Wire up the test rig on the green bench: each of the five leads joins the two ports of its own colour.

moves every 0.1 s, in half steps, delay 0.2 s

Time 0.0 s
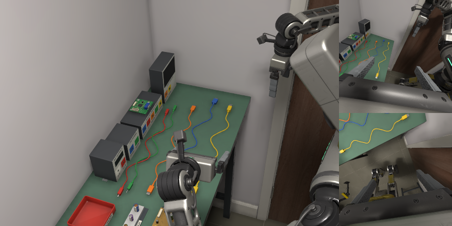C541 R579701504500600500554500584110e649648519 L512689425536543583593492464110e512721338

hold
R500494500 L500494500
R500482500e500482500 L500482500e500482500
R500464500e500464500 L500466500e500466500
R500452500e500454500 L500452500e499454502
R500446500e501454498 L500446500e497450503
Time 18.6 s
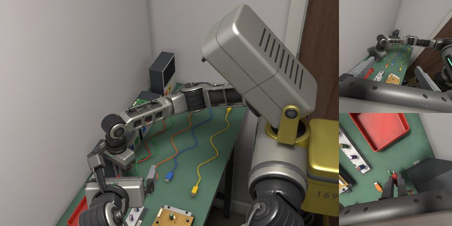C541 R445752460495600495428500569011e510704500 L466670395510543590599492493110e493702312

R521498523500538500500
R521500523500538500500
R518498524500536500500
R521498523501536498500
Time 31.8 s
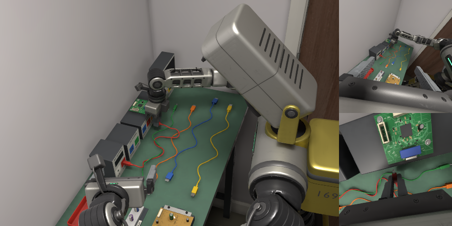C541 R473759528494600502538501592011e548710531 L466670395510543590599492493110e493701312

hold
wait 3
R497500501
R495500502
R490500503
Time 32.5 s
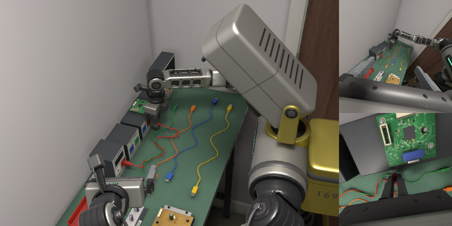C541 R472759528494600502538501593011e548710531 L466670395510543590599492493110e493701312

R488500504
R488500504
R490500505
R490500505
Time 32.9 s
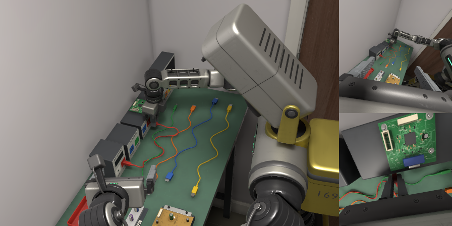C541 R470759529494600502538500593011e546710530 L466670395510543590599492493110e493701312

R485500505
R484500509
R482500508501500503500
R481500510
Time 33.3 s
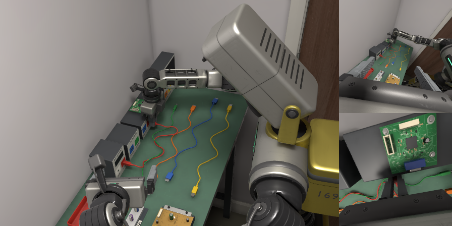C541 R469759529495600502538501593011e544710529 L466670395510543590599492493110e493701312

R481500510
R477500510
R472500513
R497504503500500500500
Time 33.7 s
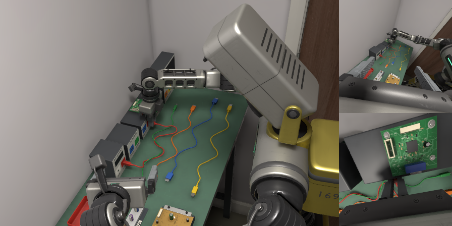C541 R468759529496600501537500593011e542709529 L466669394509543590599492493110e493701312

hold
hold
hold
hold
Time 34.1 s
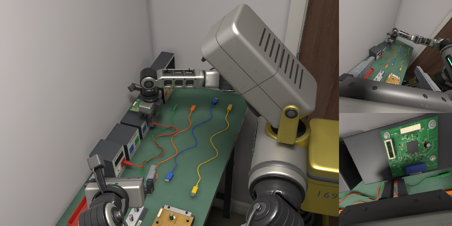C541 R468759530497600501537500593011e542709529 L466670395510543590599492493110e493701312

hold
R496504500
R500504500
R505504498
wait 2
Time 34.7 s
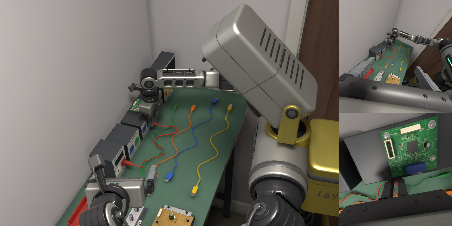C541 R468759530496600501537500593011e543710529 L466670395510543590599492493110e493701312

hold
R500500500500500500500
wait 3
R502500501500500500511
hold
hold
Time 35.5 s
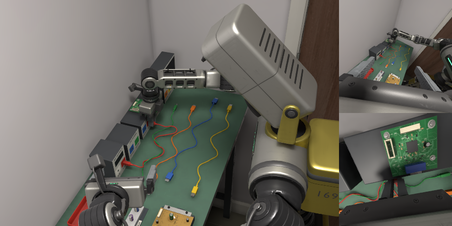C541 R468760530495600502537500593011e543710529 L466670395510543590599492493110e493701312

hold
R503492497500498500500
R513470494500490500500
R518458486501482503500
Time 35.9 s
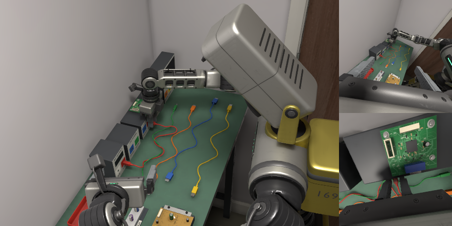C541 R469759529495600502537500593022e543709529 L466670395510543590599492493110e493701312

R513466471502474507500
R502482456501468509500
R489494444501464509500
R483498438500464511500
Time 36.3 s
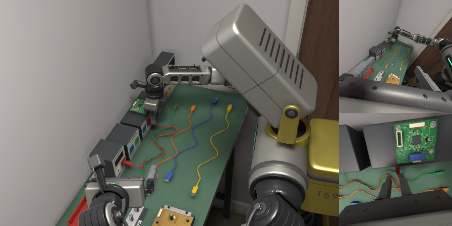C541 R471752523491600501519501598022e547708532 L466670395510543590599492493110e493701312

R482500435498466510500
R480500434498466510503
R480500434498464510500
R480500434498464510500
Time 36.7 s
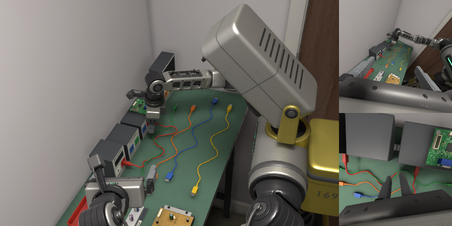C541 R467752510483599498493501600024e545710530 L466670395510543590599492493110e493701312

R482500435496466509500
R482500435496466509500
R482500435496466511500
R482500435494466510500
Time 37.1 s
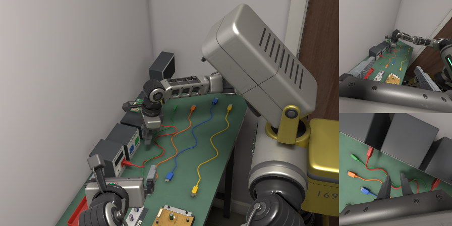C541 R463752496478597491467501594025e542712527 L466670395510543590599492493110e493701312

R482500435495466509500
R483498433495464509503
R484500431493464508500
R483502433493466508500
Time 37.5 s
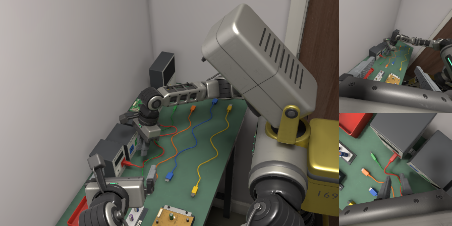C541 R459751481474595480443502582025e537715523 L466670395510543590599492493110e493701312

R484508431493466508500
R489514436493468508500
R493514446493476506500
R495512464495484502500
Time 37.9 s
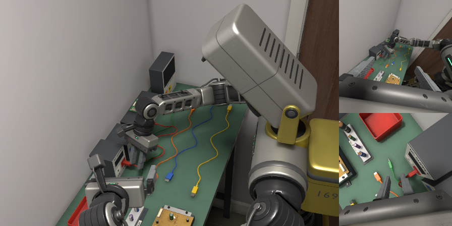C541 R456753466476592469424502565028e532717517 L466670395510543590599492493110e493701312

R498506484497492501500
R500502496
hold
hold
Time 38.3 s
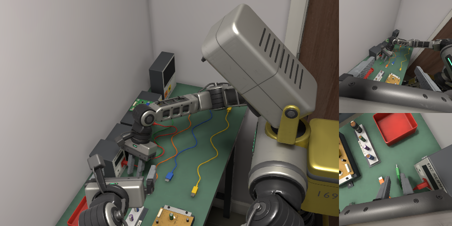C541 R455755462477591465419502559028e531718515 L466670395510543590599492493110e493701312

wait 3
R490528494499500502494
R481554488500502504493
R484560487500502504500
R490546492
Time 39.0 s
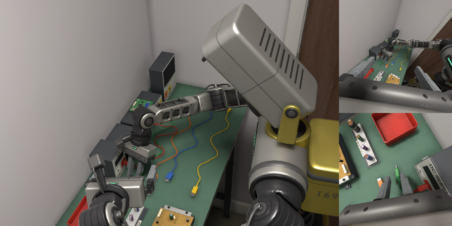C541 R453761460475590465420501559021e531720513 L466670395510543590599492493110e493701312

R496526499
hold
R500502500
R500500500500500500479
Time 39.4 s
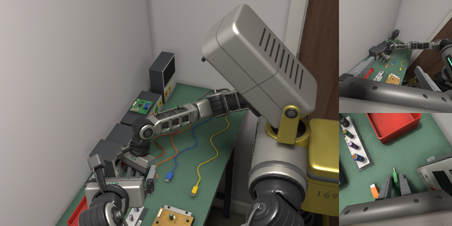C541 R452767459474590465420500560021e531722511 L466670395510543590599492493110e493701312

hold
hold
hold
hold
hold
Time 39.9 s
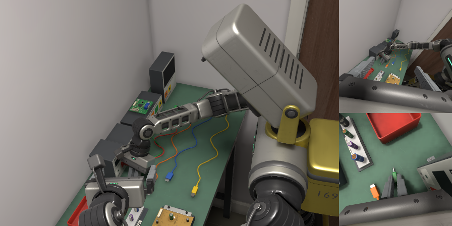C541 R452767459474590465420500560010e531723511 L466670395510543590599492493110e493701312

R500468500500508500500
R499438504500520500500
R500432517500528500500e502478522
R506446530500534500500
R511464543500538500500
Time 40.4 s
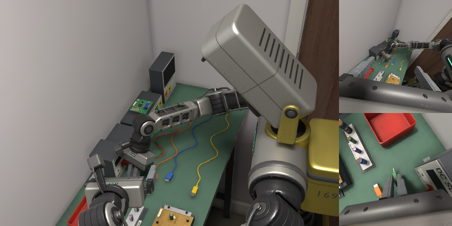C541 R452759460471590468426500567010e531720513 L466670395510543590599492493110e493701312

R515480551500538500500
R520490555500538500500
R522496554500538500500
R522498554500538500500
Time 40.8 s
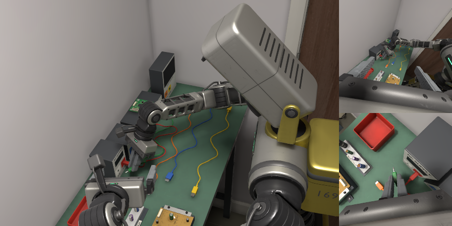C541 R455751470463590477447500585010e537719519 L466670395510543590599492493110e493701312

R522500554500538500500
R524500554500538500500
R526500555500538500500
R524498554500540500500
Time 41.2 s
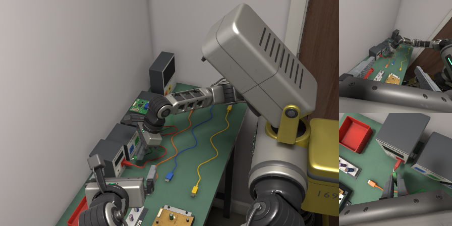C541 R460751482458590488474500597010e545719524 L466670395510543590599492493110e493701312

R524500554502540501500
R522502554502538501500
R519504550500538500500
R508516540500538500500
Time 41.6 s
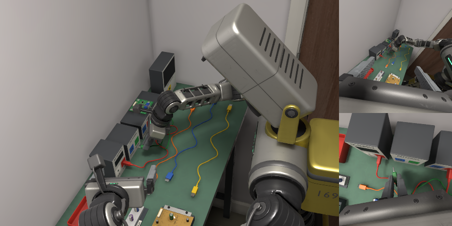C541 R465751494456590502504500600010e552718527 L466670395510543590599492493110e493701312

R494530528500536500500
R482534519500530500500
R478528513500520500500
R487516506502510501500
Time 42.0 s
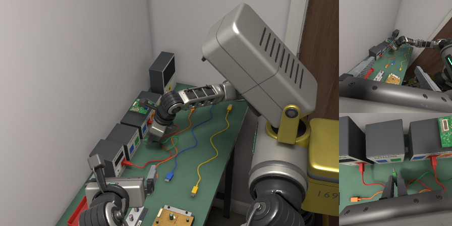C541 R466755501458590513531500595010e552721525 L466670395510543590599492493110e493701312

R496506500
hold
hold
hold
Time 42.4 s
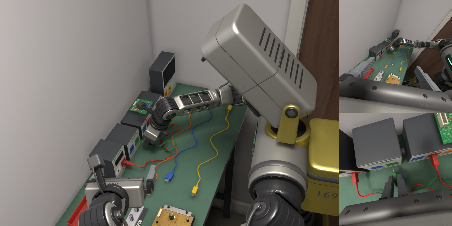C541 R463758503459590517537500593010e550722524 L466670395510543590599492493110e493701312

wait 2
R497500501
R492498503498502499500
R490498505
R490500505
R490502503
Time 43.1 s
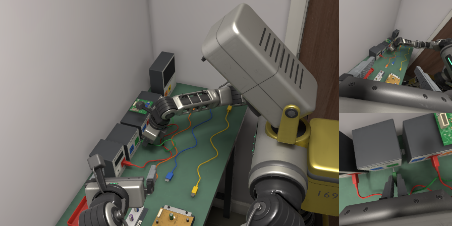C541 R462758503459590517538500593010e549722523 L466670395510543590599492493110e493701312

R490500503
R490500505
R487498506
R484498507
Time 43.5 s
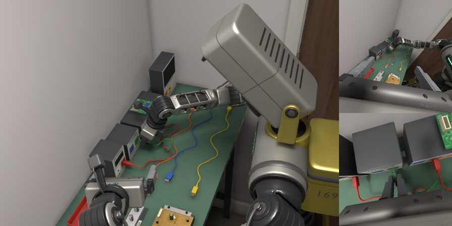C541 R460758504460590516538500593010e548722523 L466670395510543590599492493110e493701312

R484500509501500503500
R482500508
R479500509
R476500512
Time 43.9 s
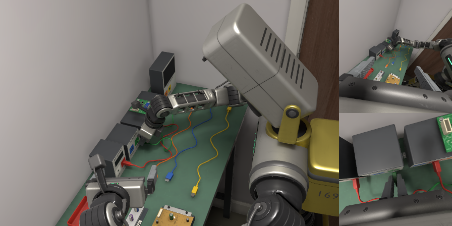C541 R459758504461590516538500593010e547722522 L466670395510543590599492493110e493701312

R474500511
R474500511
R469500514
R497502503501500503500
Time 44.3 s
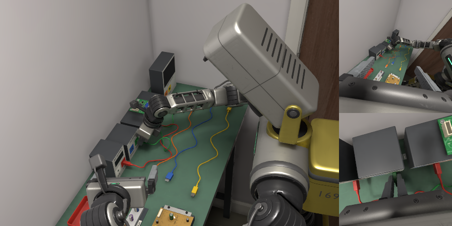C541 R458758504462591516538500593010e545722522 L467669395509543590599493493110e493701312

hold
R496500500500500504500
hold
hold
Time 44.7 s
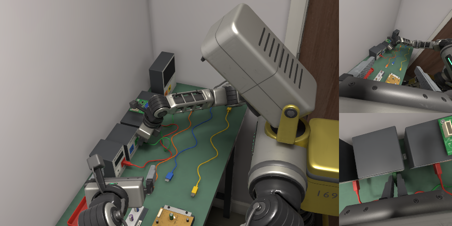C541 R458759505461591516537500593010e546722522 L466670395510543590599492493110e493701312

R495500502
R497498501500500504500
R502498501502500505500
R504498500
hold
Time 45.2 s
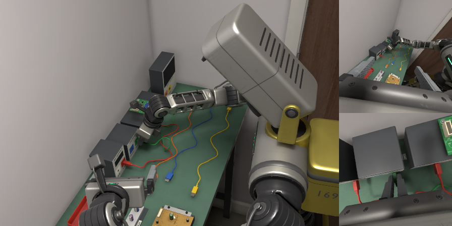C541 R458759505460590516537500593010e546722522 L466670395510543590599492493110e493701312

hold
R500498500
hold
hold
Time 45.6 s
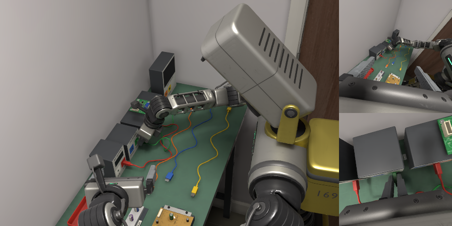C541 R458759505459590516537500593010e547722522 L465670395510543590599492493110e493701312

hold
R500500500
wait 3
R500500500500500500511
hold
hold
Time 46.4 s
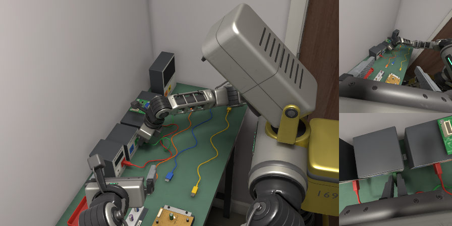C541 R458759505459590517537500593014e547722522 L466670395510543590599492493110e493701312

hold
R503496499
R517478496500508500500
R531460493500518500500
R534462500500526500500
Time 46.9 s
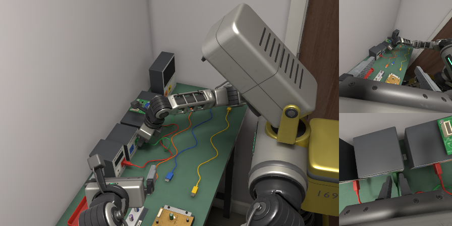C541 R459758504459590517538500592021e547722522 L466670395510543590599492493110e493701312

R530476516500532500500
R527490534500536500500
R527496547500538500503
R525498552500538500500
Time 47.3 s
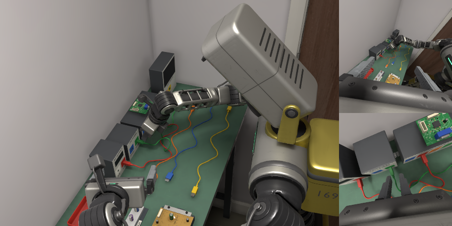C541 R466751506463590525556500583021e549722523 L466670395510543590599492493110e493701312

R525502552498536499500
R524502554500536500500
R524500554500536500500
R525500552501536498500
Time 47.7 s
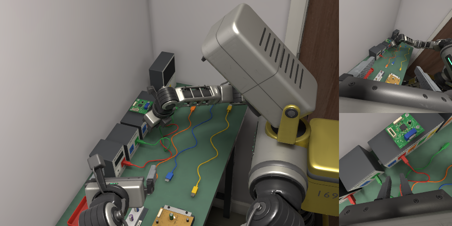C541 R471751517472590533577501564024e552721525 L466670395510543590599492493110e493701312

R524500550501536498500
R524500550500536500500
R525500551500536500503e507492509
R525498552500536500500
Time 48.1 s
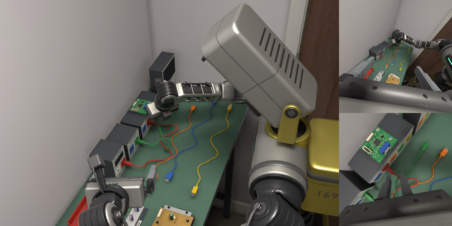C541 R476751528482590540591500540024e554721525 L466670395510543590599492493110e493701312

R525498552500536500500
R525500551500536500500
R526500549500536500500
R526500549500538500500
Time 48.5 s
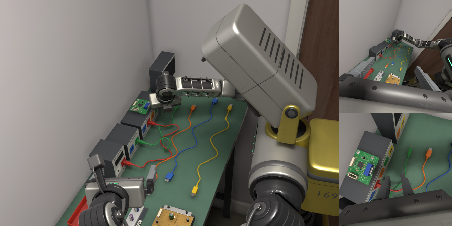C541 R482751540494590543599500514027e555720527 L466670395510543590599492493110e493701312

R526504549500538500500
R528510549500536500500
R528514549500534500500
R525514540500528500500
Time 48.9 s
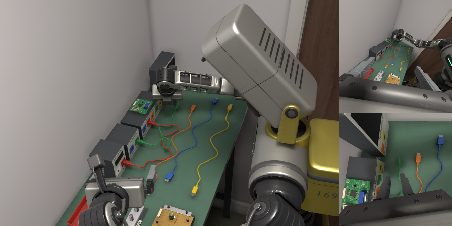C541 R488751550506590542599500486027e555719527 L466670395510543590599492493110e493701312

R517512528500520500500
R509506514500510500500
R503502503
hold
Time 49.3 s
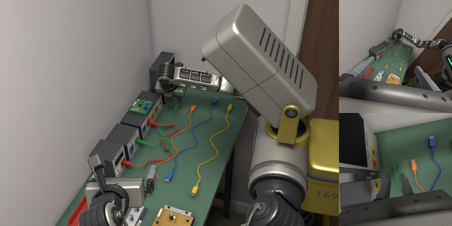C541 R493754558514591540595500467027e555719527 L466670395510543590599492493110e493701312

hold
hold
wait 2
R500528506501496498495
R499556513501494498494
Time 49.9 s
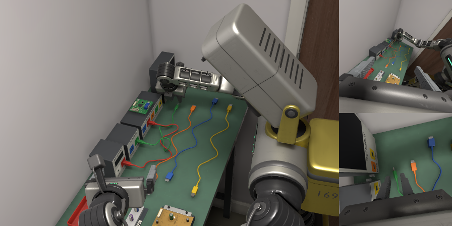C541 R493754558514591540595500467027e555719528 L466670395510543590599492493110e493701312

R500562511500494500500
R500548504
R500526500
R500508500
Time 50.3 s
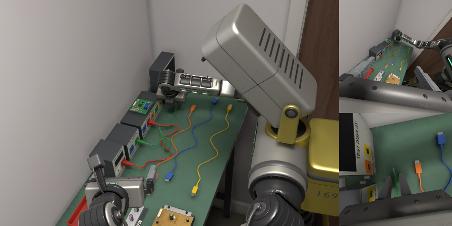C541 R493766560513590541596500471021e557722526 L466670395510543590599492493110e493701312

hold
R500500500500500500479
hold
hold
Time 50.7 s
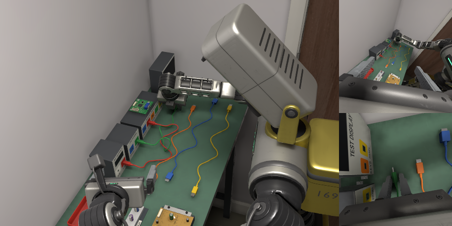C541 R493767560513590541596500471014e557722526 L466670395510543590599492493110e493701312

hold
hold
hold
R498478499500490500500e508486512
R496460499500478500500
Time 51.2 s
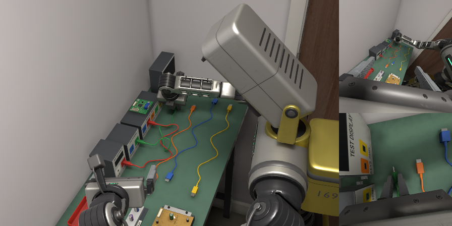C541 R493767560513590541596500471014e557722526 L466670395510543590599492493110e493701312

R495458496500470500500
R492468493500464500500
R491472495500462500500
R491474495500462500500
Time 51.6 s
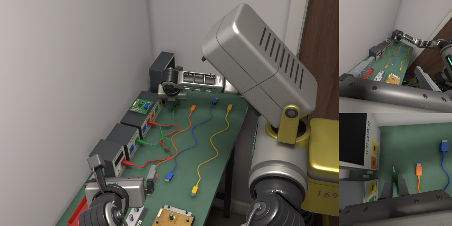C541 R491759559503590543600500492014e561718529 L466670395510543590599492493110e493701312

R490474492500462500500
R491478490500462500500
R493484484500462500500
R493490478500462500500
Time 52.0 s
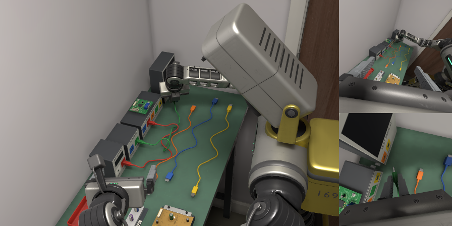C541 R490753558491590542598500520014e566715532 L466670395510543590599492493110e493701312

R494494472500462500500
R493496469500462500500
R493498469500460500500
R494500472500460500500
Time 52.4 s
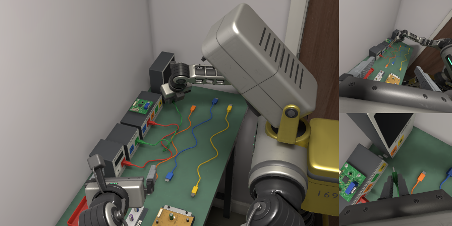C541 R488752552479590538588500548014e571712534 L466670395510543590599492493110e493701312

R494500472500462500500
R492502476500462500500
R489510485498462499500
R487518495498462499500
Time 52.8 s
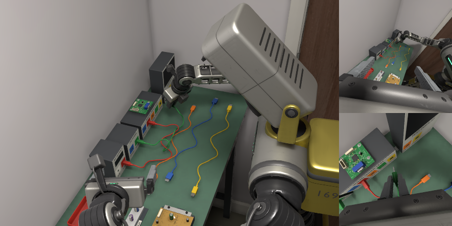C541 R487752546469590531570500571014e575709535 L466670395510543590599492493110e493701312

R485524501500462500500
R484524502500464500500
R483522504500470500500
R481518504499478502500
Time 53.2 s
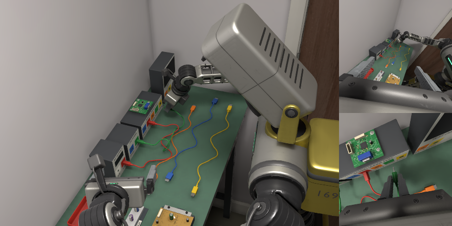C541 R483756546462590521547500588014e577708536 L466670395510543590599492493110e493701312

R489510502499488502500
R496504500500496500500
R500500500
hold
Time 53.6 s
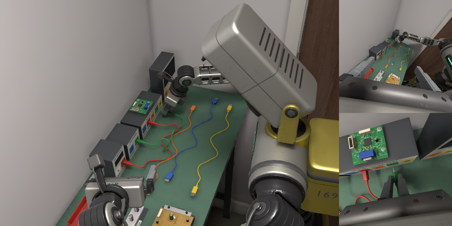C541 R481759546459590516537500593014e576709536 L466670395510543590599492493110e493701312

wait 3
R497500501
R493500502
R490500503
R490500505
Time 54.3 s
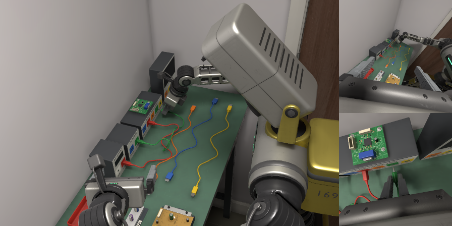C541 R480759546459590516538500593014e575710535 L466670395510543590599492493110e493701312

R490500505
R490500505
R487498506
R487498506
